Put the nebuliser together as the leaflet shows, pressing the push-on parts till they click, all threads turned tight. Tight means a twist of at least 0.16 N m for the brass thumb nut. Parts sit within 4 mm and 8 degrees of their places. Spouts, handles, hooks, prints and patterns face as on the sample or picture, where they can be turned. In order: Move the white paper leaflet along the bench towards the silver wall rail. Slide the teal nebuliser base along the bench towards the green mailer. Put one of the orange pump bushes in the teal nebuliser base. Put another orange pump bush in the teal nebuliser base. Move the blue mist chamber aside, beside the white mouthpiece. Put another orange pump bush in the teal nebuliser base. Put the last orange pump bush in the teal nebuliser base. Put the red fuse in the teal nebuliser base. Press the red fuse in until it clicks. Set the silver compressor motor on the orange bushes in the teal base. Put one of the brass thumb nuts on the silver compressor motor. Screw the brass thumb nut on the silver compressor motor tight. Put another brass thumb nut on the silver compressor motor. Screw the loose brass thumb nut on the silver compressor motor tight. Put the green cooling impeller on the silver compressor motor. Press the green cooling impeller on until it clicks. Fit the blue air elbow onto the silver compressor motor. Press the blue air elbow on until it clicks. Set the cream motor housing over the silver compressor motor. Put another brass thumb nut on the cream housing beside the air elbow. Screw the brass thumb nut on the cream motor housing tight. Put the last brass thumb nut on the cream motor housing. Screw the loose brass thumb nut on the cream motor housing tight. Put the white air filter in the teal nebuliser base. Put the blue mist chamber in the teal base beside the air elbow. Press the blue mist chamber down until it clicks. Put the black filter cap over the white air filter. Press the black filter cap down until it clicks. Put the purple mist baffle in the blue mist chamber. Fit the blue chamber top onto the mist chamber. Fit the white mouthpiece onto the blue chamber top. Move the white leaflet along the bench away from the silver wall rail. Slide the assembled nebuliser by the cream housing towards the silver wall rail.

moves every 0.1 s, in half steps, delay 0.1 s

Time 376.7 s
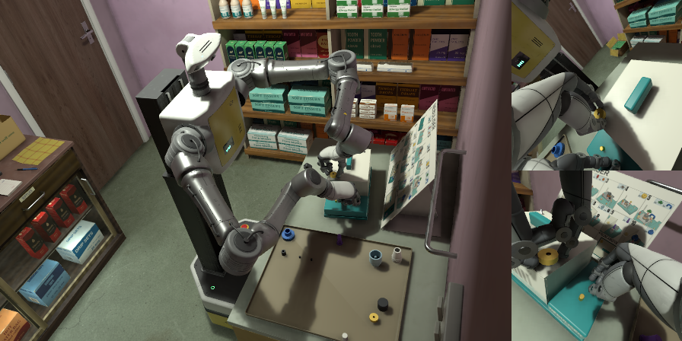C541 R534780513510595528600490499006t517540634i525561635m507561635r489544572e451728428 L527764534499600500575500433023t515470634i526431635m506430635r489457565e547695597

L501500502502448499500
Rm500514507 L501500502500408500500e512500566
L501500504500386500500t500498499
L501500504500382500500t500498500e507490606
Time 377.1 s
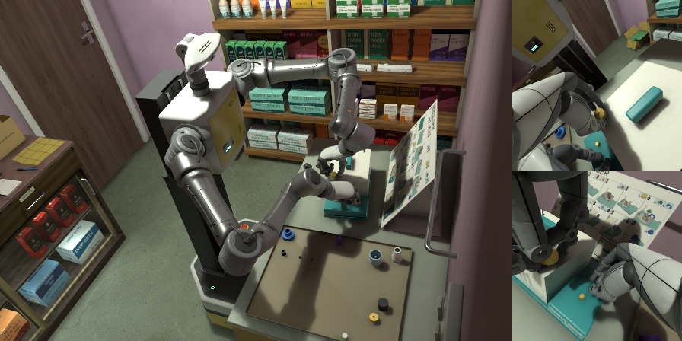C541 R534780513510595528600490499006t517540634i525561635m507562635r489544572e451729428 L527764534500600500592500461024t515470634i526429635m506428635r489457565e548695604

L503500503498380501500t500499500
L501500504498380501500e495466606
L501502504498382501500t500501500r500500501
L501498502498392501500t500500501m500501500r500500506
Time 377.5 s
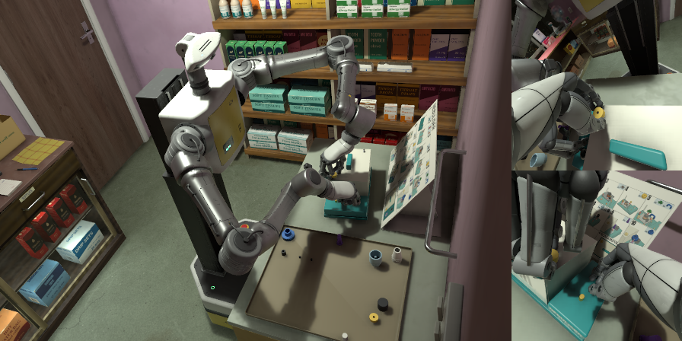C541 R534780513510595528600490499006t517540634i525561635m507561635r489544572e450728428 L527764534501600501595499532023t515469634i526429635m506428635r489457565e549691624

L500496500496430501500t500497500i500504500m500499500
L498496501496474501500i500499500
Li499500500m500501500
L500502500498508501500t500495498i499502499m500504499r500499498
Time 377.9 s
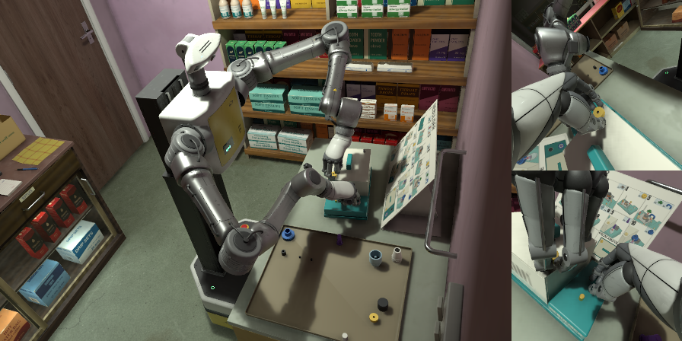C541 R534780513510595528600490498006t517540634i525561635m507562635r489544572e451728428 L527764535500600501559499581022t516468634i526431635m506428635r489457571e547683635

L500502500500538500500t501491498i499505499m500507499r500500497
L500500500500572500500t500492498i500505499r500500497e512536451
L499500498500590500500t500493498r500500497
L499500498500594500500t500492498i500505499m500505498r500500497
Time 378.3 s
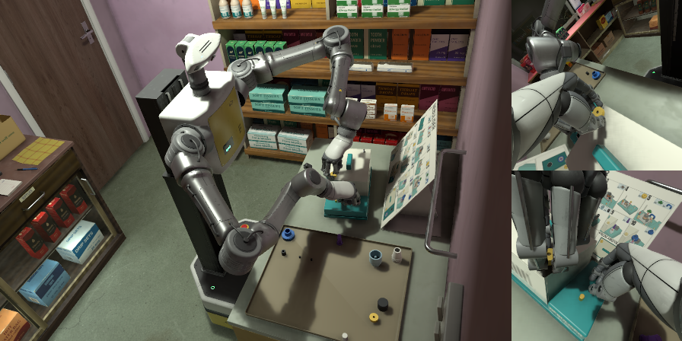C541 R534780513510595528600490498006t517540634i525561635m507561635r489544572e451728428 L527764535501600500577500563018t516464633i525431635m506430635r489457568e548687631

L499500498500596500500t500490497r500500497e506528412
L497500499500596500500t501489497m500505498r500499497
L497500499502596499500t501489497r500499497
Rm501514507 L497500499502588499500t500492498m500503499r500500498e494510415
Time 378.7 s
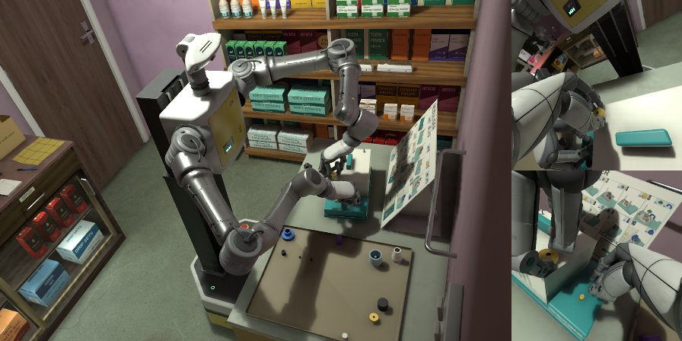C541 R534780513510595528600490499006t517540634i525561635m507561635r489544572e451728428 L528764535500600499600500502017t516465634i525432635m506431635r489456565e549693615

L497500499502556499500t500497499i499500500m500501500r500501501
Lt500500499i500498500m500499500r500501502
L497500503501502497500t500501500m500498500
Rm500514507 Li501498500m500498500
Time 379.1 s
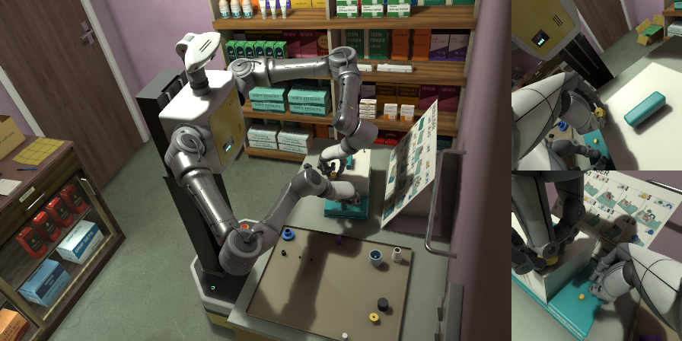C541 R534780513510595528600490499006t517540634i525561635m507561635r489544572e451728428 L528764534499600499593501462018t516467634i525433635m506432635r489456564e549695605

Lt500499500i500498500m500498500
Lt500499499m500498500
L500502500500494500500
L502500499500462500500t500500499i500498500m500498500
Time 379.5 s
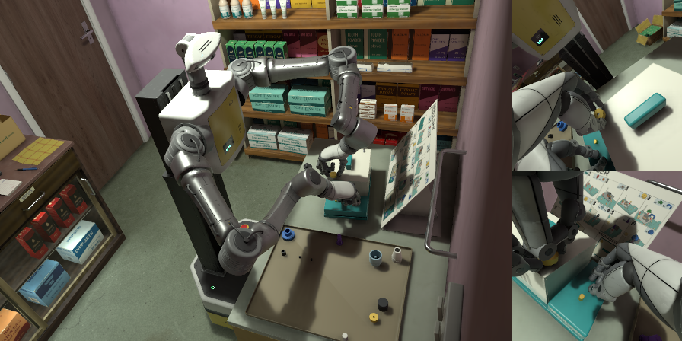C541 R534780513510595528600490499006t517540634i525561635m507561635r489544572e451728428 L527764534500600500593500463023t515469634i525430635m506429635r489457565e549694605

L503500501500428500500e505492560
L503500503500410500500
L501500504500406500500
L501498504500404500500e497480589
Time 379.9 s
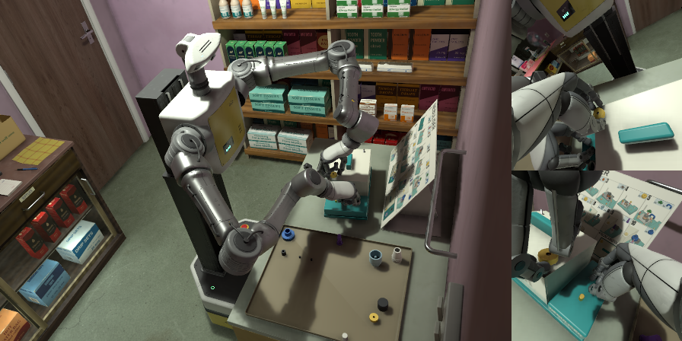C541 R534780513510595528600490499006t517540634i525561635m507561635r489544572e451728428 L527764534501600500599499510025t515469633i525428635m506427635r489457565e549693614

L501500504498404501500t500502501r500500503
L501500502498404501500i500499500m501499500r500500504e488456577
Rm500514507 L501500502498410501500i500499501m501500501r500500506
L500498500498442501500t500497501i500503501m501504501
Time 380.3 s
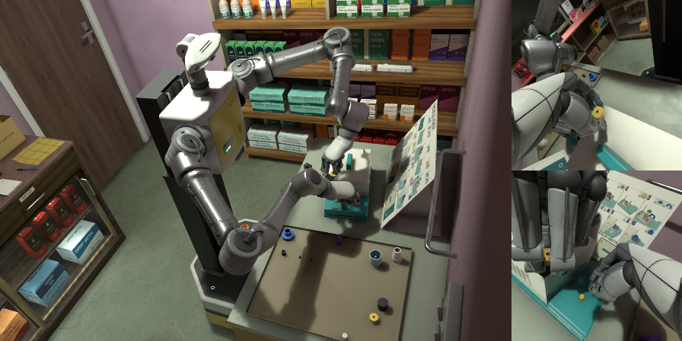C541 R534780513510595528600490498006t517540634i525561635m507561635r489544572e451728428 L528764535501600501577499564027t515471634i525428635m506427635r489457567e548687630

L498498501t501496500i500507500m500508500
L500500500498498501500t501495500i500505500m500506500
Lt501495500i500503500m500501499
L501500502500502500500i500500499
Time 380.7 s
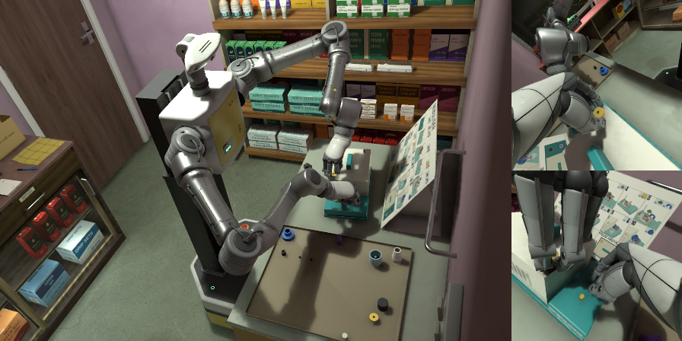C541 R534780513510595528600490499006t517540634i525561635m507562635r489544572e451728428 L527764535500600500559500581020t516467634i526431636m507430636r489457571e547683635

L501500502500508500500t500494499i500505499m500506498
L503502501500532500500t502480493i498513496m499515495r500500497
L502502499500560500500t503472488i497517494m499519492e510536464
L500500500500576500500t503471487i497518494m499519492r500500497
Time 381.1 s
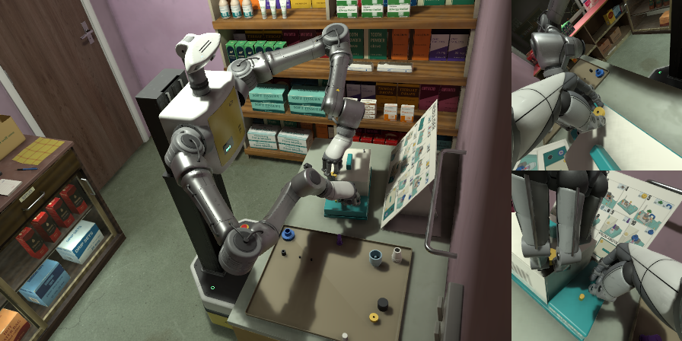C541 R534780513510595528600490498006t517540634i525561635m507562635r489544572e451728428 L527764535500600500566500575017t516464634i526432636m507430636r489457571e547685634

L500500500500580500500t503468485i497520492m499519491r500500497
L500500500500580500500t504464482i497522491m499520490r500500497e507526431
L498500501500580500500t504463481m500521490r500500497
L497498499502580499500t504464481r500499497
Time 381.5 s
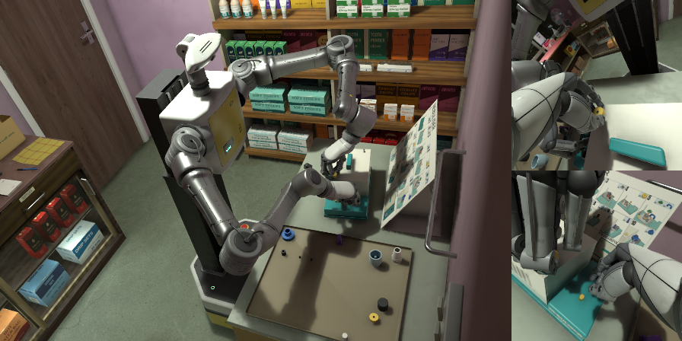C541 R535780513510595528600490499006t517540634i525561635m507561635r489544572e451728428 L528764534500600499597500524013t516463633i526434635m504433635r489457566e549692623

L496498500502580499500t504464482r500499497e498512420
L496498501502580499500t503465483i496520492m500519491r500499497
L497498503502580499500t503466484i496519493m500517492r500499497e492500426
Rm501514507 L497500503502582499500t503468485i496517493m500515492
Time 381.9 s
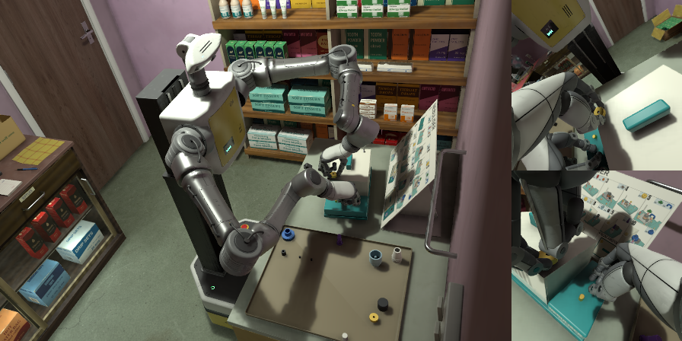C541 R534780513510595528600490499006t517540634i525561635m507561635r489544572e451728428 L528764534500600499595500470013t516464633i526434635m506435635r489455562e549694608

L496500506501576497500t501476490i497513495m500511495
L496498506501550497500t500491498i500505499m500503499r500500501
Rm500514507 Lt500499500i501501500m501499500
L500500506502504499500t500499500i501500500m501497501
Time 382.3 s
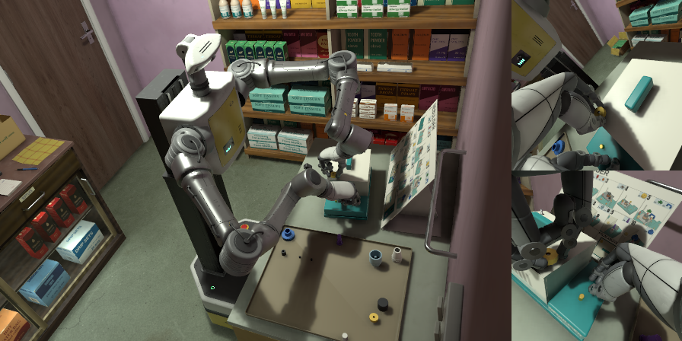C541 R534780513510595528600490499006t517540634i525561635m507561635r489544572e451728428 L527764533500600500575500434015t516467634i526433635m505437635r489455561e547695598

Lt500498499i500500499
L502500506500498500500t501498499i500499500m500497500
Lt500499499i500496500m500496500
L501500502t500503499i500493501m500493500r500501503
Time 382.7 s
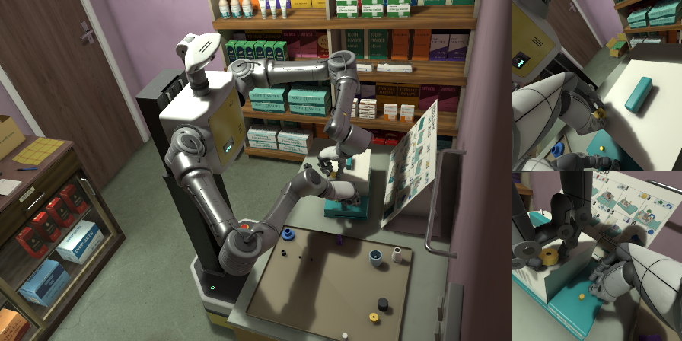C541 R534780513510595528600490499006t517540634i525561635m507562635r489544572e451728428 L527764534500600500575500433021t515470634i526432635m505433635r489455562e547695597

Li500495500m501495500r500501506
Lm501497500r500501506
L501500502500492500500t500501500i499500500r500501505
L503500501500454500500r500501504e506496528
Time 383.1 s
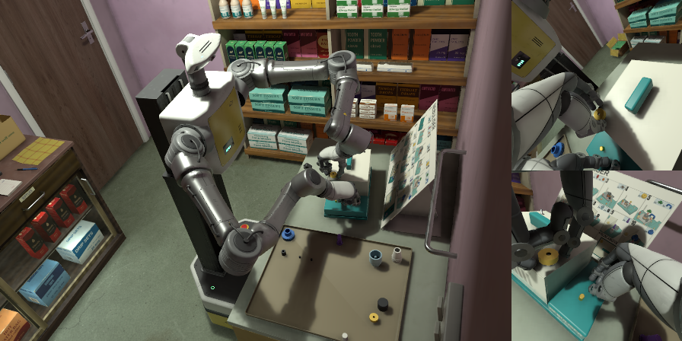C541 R534780513510595528600490499006t517540634i525561635m507562635r489544572e451728428 L527764534500600500575500434029t515472633i526427635m506427635r489456568e547695597

L503502501500410500500t500500501
Rm500513507 L503500501500386500500e512494589
L501500504500388500500i500502500m500502500
L501498502498428501500t501496500i500505500m500505500
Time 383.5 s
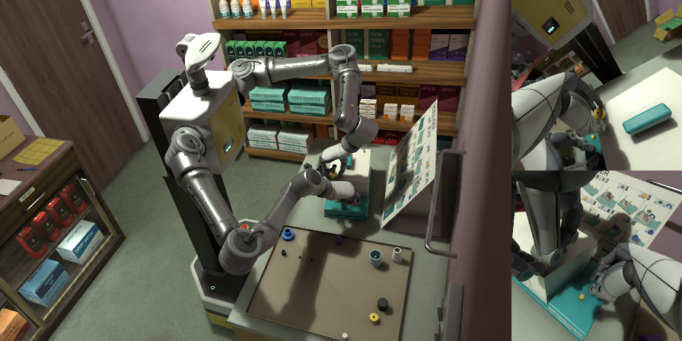C541 R534780513510595528600490499006t517540634i525561635m507561635r489544572e451728428 L527764534501600501598499479029t515473634i525427636m506427635r489457571e549694608

Rm500514507 Lt501494500i500505500
Li500506500m500505500
Lt501496500i500506500m500505500
L500500500501502502500t500493498i500503499m500504498
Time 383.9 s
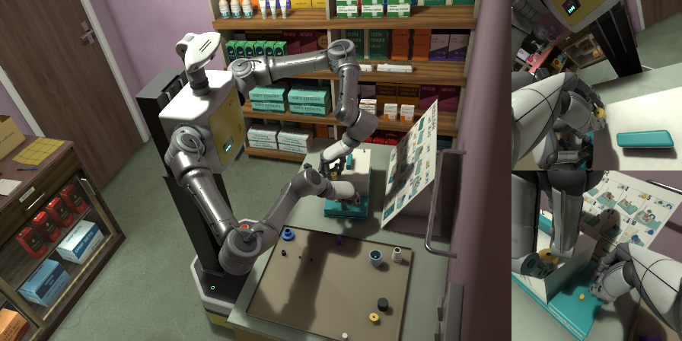C541 R534780513510595528600490499006t517540634i525561635m507561635r489544572e451728428 L527764534500600500599500510019t515468635i525433636m506432636r489457571e549693617

L500500500500508500500t502477492i498510496m500511495r500499498
L500500500500532500500t504463483i497517492m499517490r500500497e499500464
L500500500500560500500t505460480i497519492m499519490r500500497
L499500498500576500500t505460481i497520492m499520490r500500497
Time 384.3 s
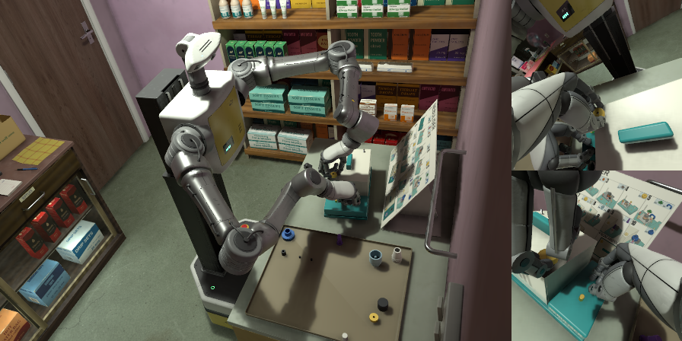C541 R534780513510596528600490499006t517540634i525561635m507561635r489544572e451728428 L528764535500600500600500496015t516465634i525435635m506433635r489457569e549694614

L497498497500580500500t505461481r500500497e491506431
L495498498500580500500t504462481r500500497
Rm500515507 L496498500502576499500t503470487i498515494m502514493r500500498e488500440
L496498501502550499500t501490497i500506498m501503498r500500501
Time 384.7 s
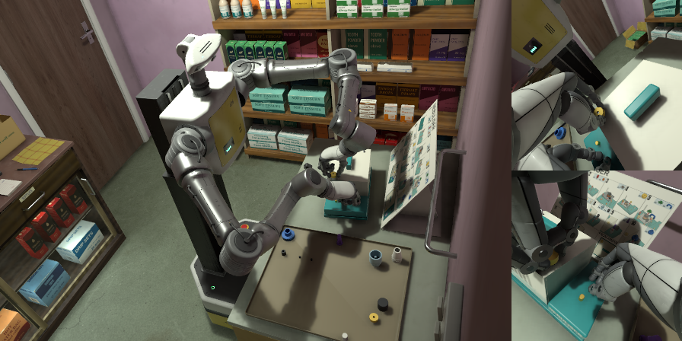C541 R534780513510595528600490499006t517540634i525561635m507561635r489544572e451729428 L528764534500600499584500445012t516464633i525434635m503436634r489457565e548695602

Lt500501500i500501499m501498500r500500502
L496498506500504500500i499501499m500497500
Rm501514507 L498500505500500500500t500500499m500496501
Lt500498499i499500500
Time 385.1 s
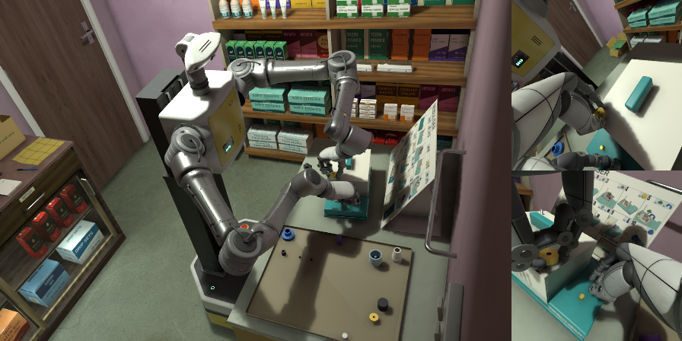C541 R534780513510595528600490499006t517540634i525561635m507562635r489544572e451728428 L527764534500600500575500434018t515468634i526433635m504435634r489457567e547695597

L501500502t500499499i500497500m500496500
Lt500503499i501494500m501494500r500500501
Lt499503500m502495500r500500503
Rm500514507 L500500500500492500500t499503501i500496501m502497501r500500503
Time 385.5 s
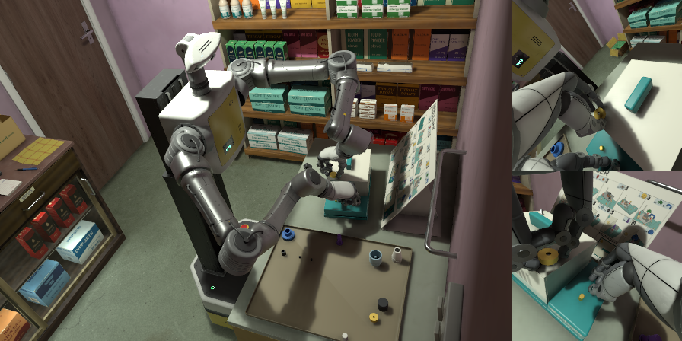C541 R534780513510595528600490499006t517540634i525561635m507561635r489544572e451728428 L527764534500600500575500434023t515470633i525430635m504430634r489457567e547695597

L501500502500458500500m502499501r500500503
Re501512504 L503500501500420500500e511496558
L503500503500398500500t500499500m501499500
Rm500514507 L503498503498400501500t501497500i500503500m501502500e509490586
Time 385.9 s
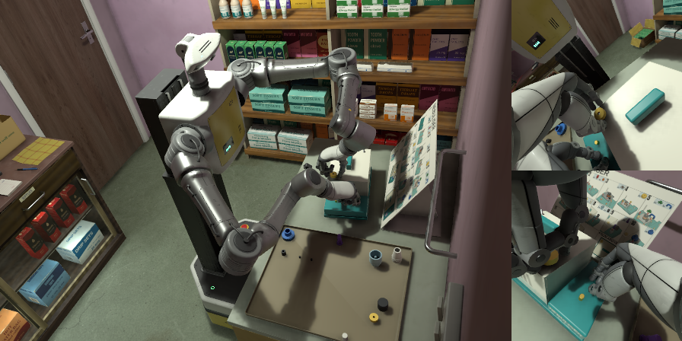C541 R534780513510595528600490499006t517540634i525561635m507561635r489544572e451728428 L527764534501600500594500465030t515473634i525426636m506427635r489457571e548695603

L501498504499434503500t501494500i500506500m500505500
Li500506500m500505500
Lt501495500i500506500m500505500
L501500497500502500500t500500499i500505500m500505500
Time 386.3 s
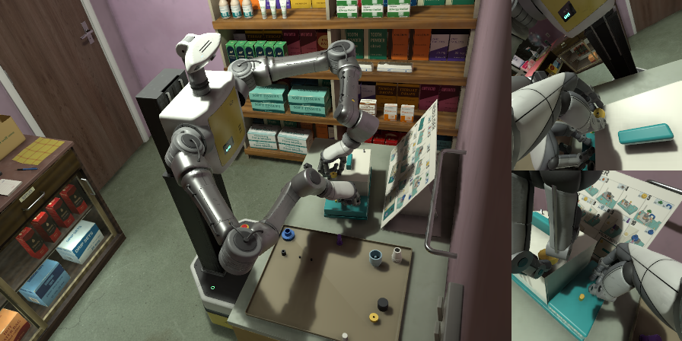C541 R534780513510595528600490498006t517540634i525561635m507561635r489544572e451728428 L527764534500600500600500502021t515468635i525432636m507431636r489457571e549693614

L500500500t501492498i500504499m500504499
L500500500500508500500t502476491i498511495m499511494r500499498
L502502499498530501500t505461483i497518492m499517490r500500497
L499500498498554501500t505459480i497519491m499519490r500500497
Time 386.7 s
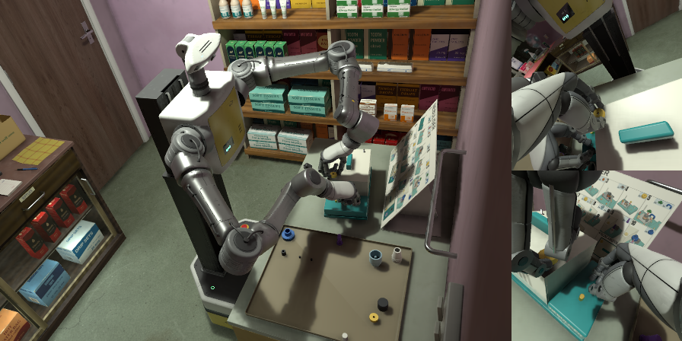C541 R534780513510595528600490498006t517540634i525561635m507561635r489544572e451728428 L527764534500600500600500500017t516467634i525435635m507433635r489456571e549693614

L499498498499568498500t505460481i497520492r500500497e494502438
L497500499499572498500t505461481r500500497
L496498500502572499500t504462481r500500497
L496498501502568499500t503471487i497515494m501514493r500500498e491504446
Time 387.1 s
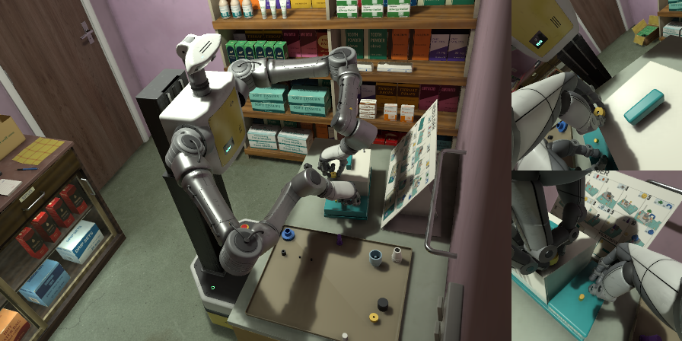C541 R534780513510595528600490499006t517540634i525561635m507561635r489544572e451728428 L528764534500600499589499454013t516464633i527435635m505435634r489456566e549695604

L497498503502546499500t501490497i499506498m501504498r500500501
Rm500515507 Lt500501500i500501499m500498500r500500502
L498498507500504500500i499501499
Lm500497500
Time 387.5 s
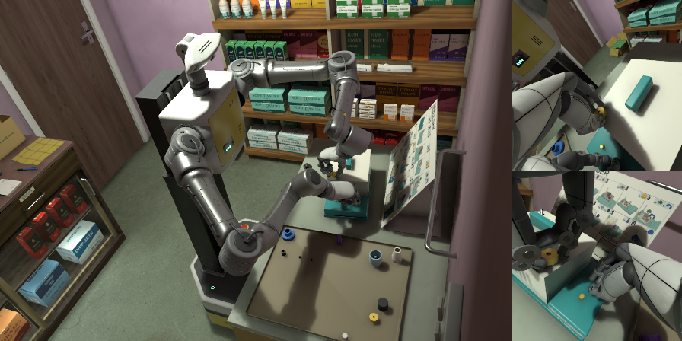C541 R534780513510595528600490499006t517540634i525561635m507562635r489544572e451728428 L527764533500600500575500434017t516467634i527433635m505435634r489456566e547695597

Rm500514507 L501500504t500498499i499500500m500497500
Lt500500499i500497500m500496500
Lt500503499i500493500m501494500r500500502
Lt499503500m501495501r500500503
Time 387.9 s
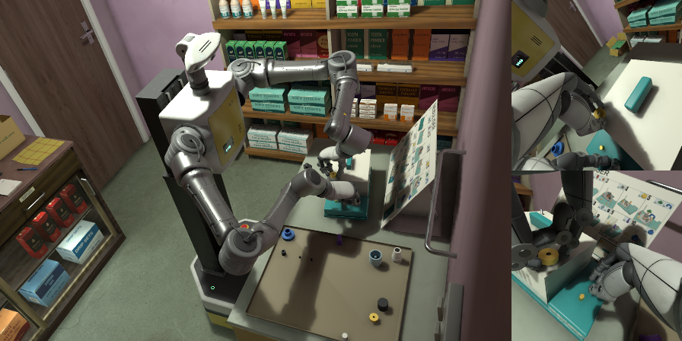C541 R534780513510595528600490499006t517540634i525561635m507562635r489544572e451728428 L527764534500600500575500434022t515469634i526432635m505431634r489456567e547695597

R497524499t500498500i500503500m500517507 L501496502i500496501m502498501r500500503
R497512499t499494500i500506500m500521506 L501478502500498500500t500502501i499498501m501498501r500500502
R498500501t499491500i500509500m500526505 L501462502500496500500r500500502
R498498501t498490500i500510500m499531504 L501468502
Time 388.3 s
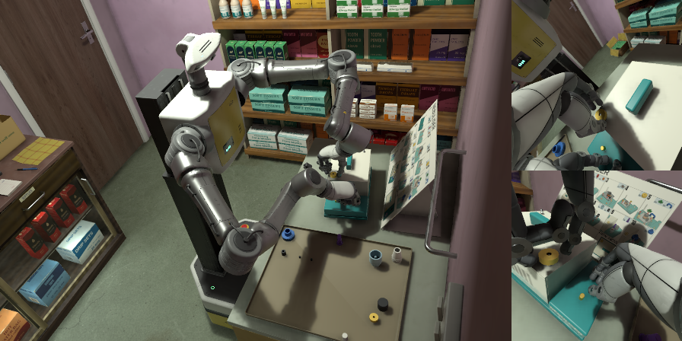C541 R534780513509596528600491498013t516536634i525565635m507565636r489544572e451728428 L527761534500600500575500434030t515473634i526426636m506426635r489456570e547694598

Rt498490500i500510500m499528501 Le499490498
Rm500526500
R503502503
Rm500514499
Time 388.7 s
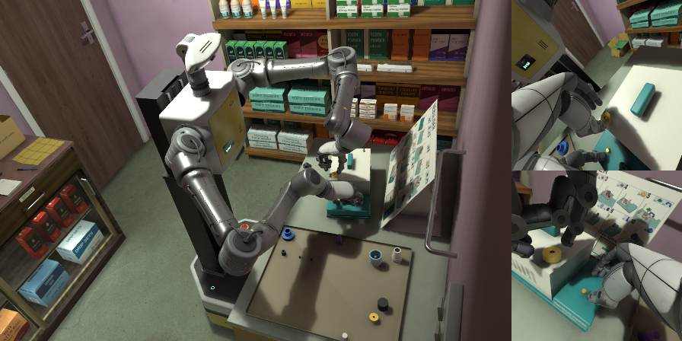C541 R533780513508595529600492498041t514525634i525576635m506588638r489544572e450727428 L527758534500600500576500435031t515473634i525426636m506426635r489456571e547691598

Rm501507499
Rt500503500i500498500m501500499r500500499 L498500505
Rt500508499i500496499m501493498r500500497
Rt501512498i500494499m500489498
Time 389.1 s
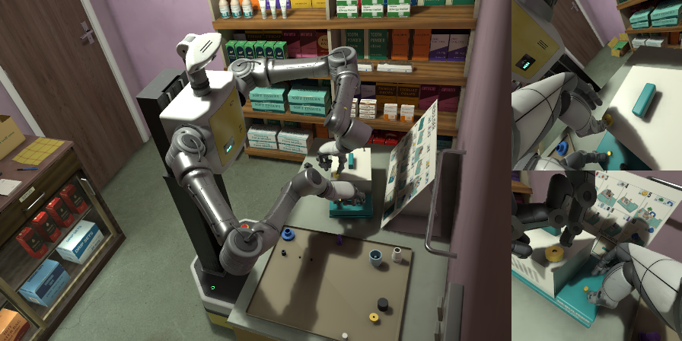C541 R534780513507595529600493498041t515526634i525576635m507590636r489544572e451727428 L528758534500600500576500435031t515473634i525426636m506426635r489456571e547691598

Rt500510498r500500497
Rt499492501i500504501m500493501r500499502
Rt498487502m500496501
R498492501t497485502r500500503 L500494506502492499500
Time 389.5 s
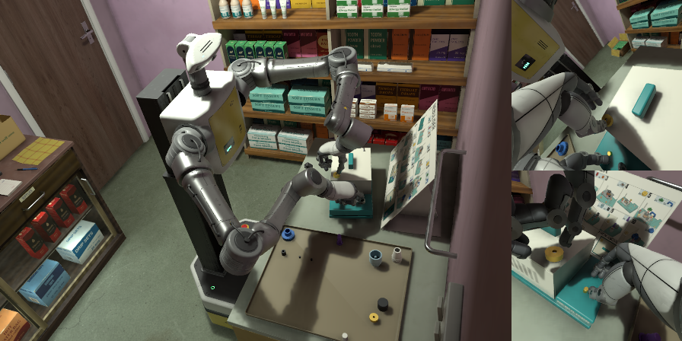C541 R534780513508595529600493498025t516535633i525572635m507579635r489544569e451727428 L528758534500600500576500435031t515473634i525426636m506426635r489456571e547691599

R499480496498502501500t499495501 L503486514502480499500
R499474481 L506480521502470499500
R500476460496504501500t500502500 L507482525504464499500
R501484434494506502500 L508486527504462500500e504484539
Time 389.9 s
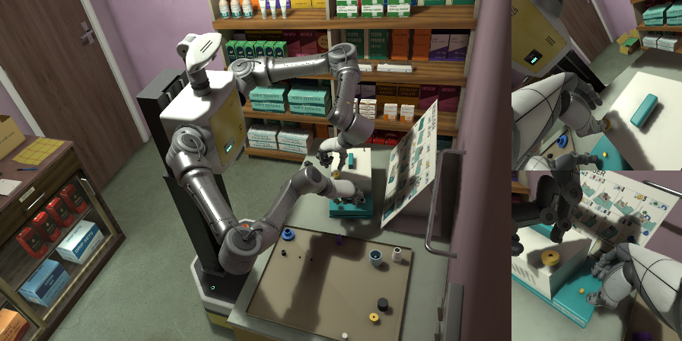C541 R534776510508596528600493497038t514523635i525577636m507577635r489544572e450725427 L529756537501600501585500447031t515473634i525426636m506426635r489456571e548690602

R501490412492508501500 L507490525504460500500e503490544
R501492399492510501500t500501500 L507492525504460500500e503490542
R501494393493510503500 L508496527504460500500e502496546
R502496390491510503500 L510496528504460500500
